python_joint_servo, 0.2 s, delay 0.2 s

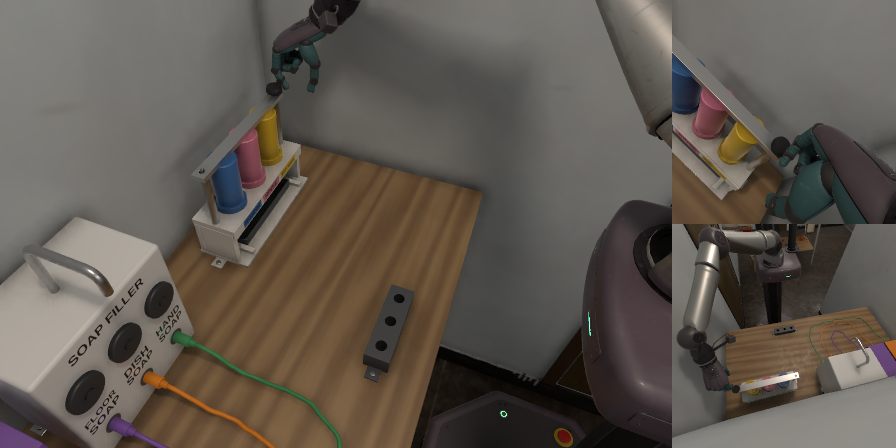R joints 47 70 40 47 -13 43 -45, 715 -303 241, 0 0 -100, 98 22 0, 24, tips 15 16 124, 16 66 124, 7 43 74, -10 40 66, -21 39 60. Torso joints 820. Base. Camera 309 440 735, 27 -63 -73, -92 -39 0
arm.servo_j([0.817, 1.230, 0.698, 0.815, -0.221, 0.744, -0.785])
arm.gripper.move(0.024)
arm.move_thumb(0.015, 0.016, 0.124)
arm.move_index(0.016, 0.066, 0.124)
arm.move_middle(0.007, 0.043, 0.074)
arm.move_ring(-0.010, 0.040, 0.066)
arm.move_little(-0.021, 0.039, 0.060)
torso.move(0.820)
base.move(0.000, 0.000, 0.000)

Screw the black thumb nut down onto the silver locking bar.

arm.servo_j([0.825, 1.229, 0.711, 0.829, -0.238, 0.740, -0.776])
arm.gripper.move(0.031)
arm.move_index(0.016, 0.080, 0.125)
arm.move_middle(0.007, 0.044, 0.074)
arm.move_little(-0.021, 0.039, 0.059)
